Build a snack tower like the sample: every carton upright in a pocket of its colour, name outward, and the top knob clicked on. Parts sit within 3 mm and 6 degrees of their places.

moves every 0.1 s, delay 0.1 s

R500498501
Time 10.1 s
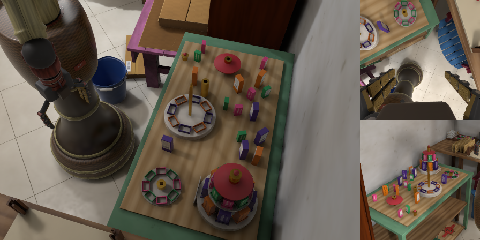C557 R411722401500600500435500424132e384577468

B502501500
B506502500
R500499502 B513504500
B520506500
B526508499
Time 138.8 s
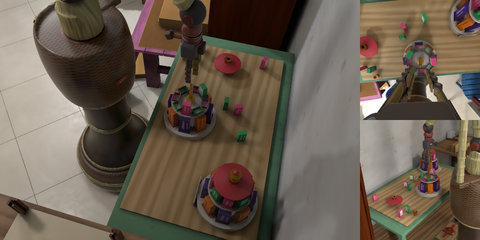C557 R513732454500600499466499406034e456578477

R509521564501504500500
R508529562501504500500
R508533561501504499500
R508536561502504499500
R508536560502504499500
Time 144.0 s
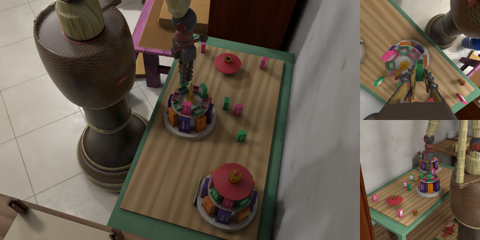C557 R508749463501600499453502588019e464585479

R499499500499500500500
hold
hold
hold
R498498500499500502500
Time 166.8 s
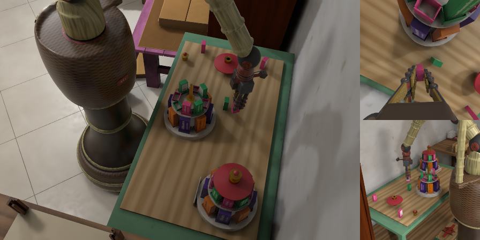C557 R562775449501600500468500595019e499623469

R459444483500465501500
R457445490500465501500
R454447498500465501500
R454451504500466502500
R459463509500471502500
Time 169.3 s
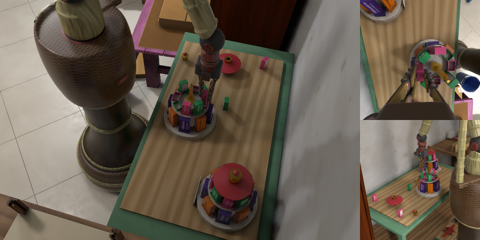C557 R528754446499600499405499530019e477596469

hold
R499500500
R499502499
R499503499
R499503499
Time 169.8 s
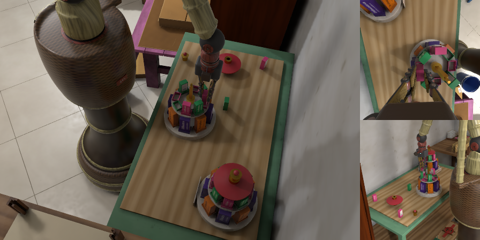C557 R529755446499600499405500530019e477597469

R499503500
R498504500
R498504500
R498504500
R499502500500500500515
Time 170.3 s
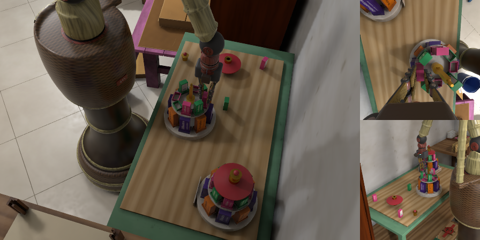C557 R529757445499600499405500530019e478599468

hold
hold
hold
hold
hold
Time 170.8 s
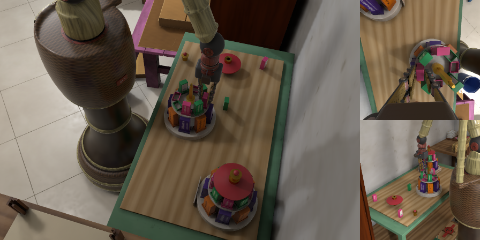C557 R529758445499600499405499530030e479599468

hold
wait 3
R498497500
R498493501
R499480502
R499466505
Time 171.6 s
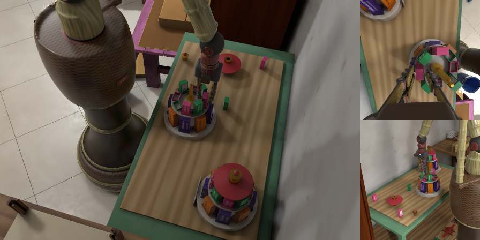C557 R529757446499600499405499530034e479599468

R500458515500499500500
R500462530500498500500
R501481547500498500500
R502502559500498500500
R502518566501497500500
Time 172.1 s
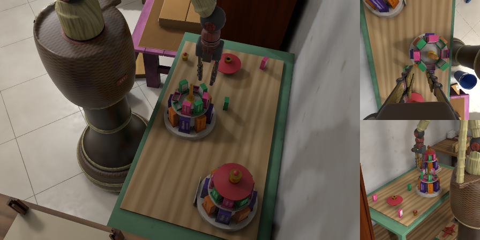C557 R529742460500600499404500528034e471588478

R503524567501497500500
R502526567501497500500
R502525568501497500500
R501524568502497499500
R501524568502497499500
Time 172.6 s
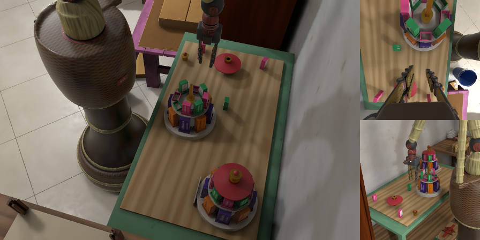C557 R532754494499600498403500523034e479593494

R502525568501497499500
R502526568501497500500
R502526568501497500500
R502525568502497499500
R502524567502497499500
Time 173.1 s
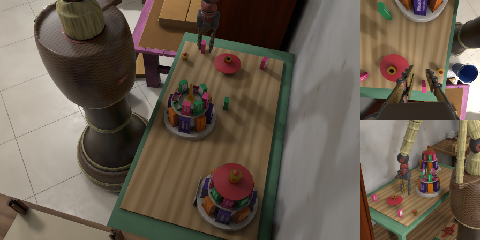C557 R533767528499600498402500517034e486604515

R502524563
R501522551501498500500
R500518536
R500511518502499499500
R500504506
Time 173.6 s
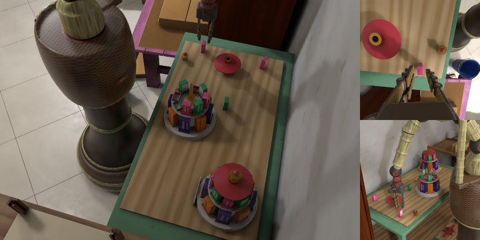C557 R534778553499600499401499514034e489616533

R499500500
hold
R499499500500500500500
hold
hold
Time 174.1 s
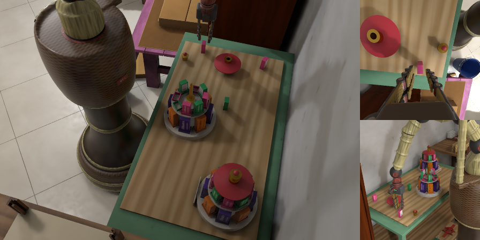C557 R535779554500600500401500513034e490617534

R498500500
R498503500500501500500
R498510500500502500500
R498516500
R498520499500501500500
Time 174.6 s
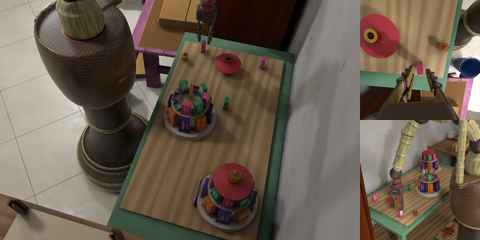C557 R534782554500600500401500515034e491619535

R499519500500501499483
R498514499
R498507500
hold
hold
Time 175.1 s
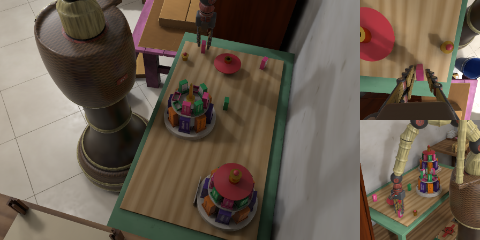C557 R534790554500600500401500516031e493625536

hold
hold
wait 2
R499497499
R498494497500499500500
R497485489500495500500
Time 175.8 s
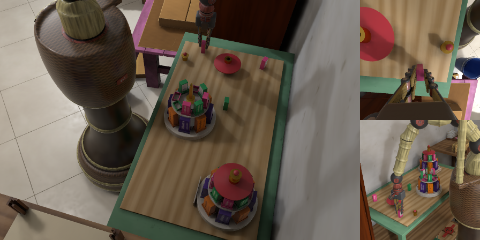C557 R534790554500600500401500516019e493626536

R495475478500489500500
R492466461500482500500
R489463447500476500500
R488462439500473501500
R488462437500472501500
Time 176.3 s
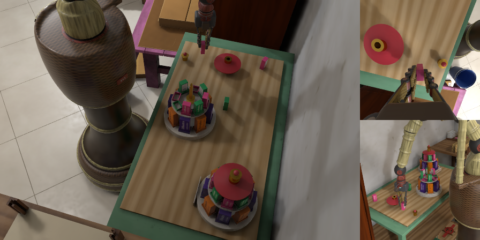C557 R532778540501600500400501493019e490613525

R488462437499471501500
R488462438499471500500
R488462438499471501500
R488462437499471501500
R488462437498471501500
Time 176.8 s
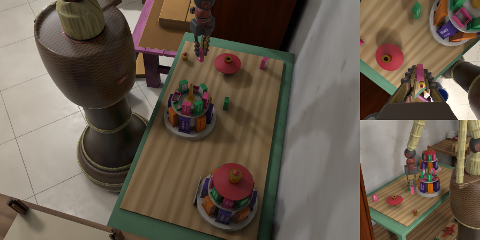C557 R526760508500600501415501447019e480596504

R488462437498471500500
R488463437499471500500
R488465438499471501500
R489473445499474501500
R492481455498479501500
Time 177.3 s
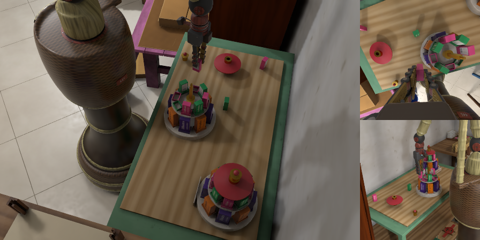C557 R521742477501600501452501412019e466584487

R494491472498487501500
R497496487
R498499497499499500500
R499499500
hold
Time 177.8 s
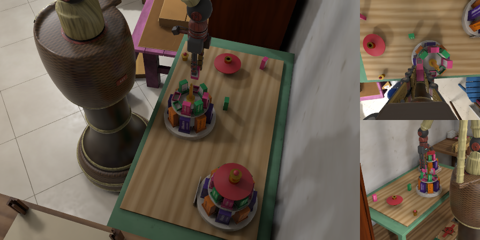C557 R519738464500600500470500405019e462582482

hold
hold
R499502500
R499508500
R499520500
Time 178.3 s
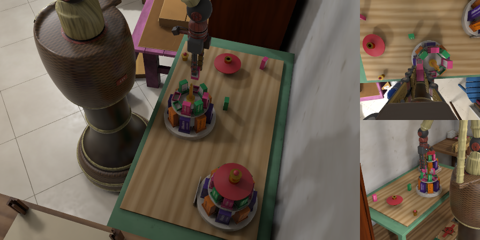C557 R519739464500600499470499405019e462582482

R499530499
R498533499
R498527500
R498516500
R498507501
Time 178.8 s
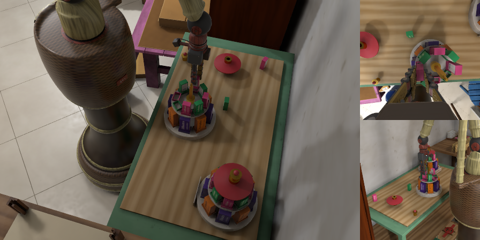C557 R519753464500600499470499405019e471590479

hold
hold
hold
hold
R499500499
R498501500
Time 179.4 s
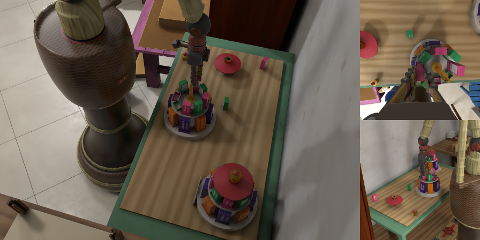C557 R519754464500600499470499405019e473592479

R498503500500499500500
R498503501
R498504500
R498504500
R498504500
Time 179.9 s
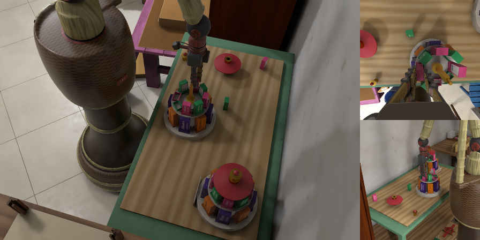C557 R519756464500600499471499404019e474593479

R499503500
R499502500500500500515
hold
hold
hold
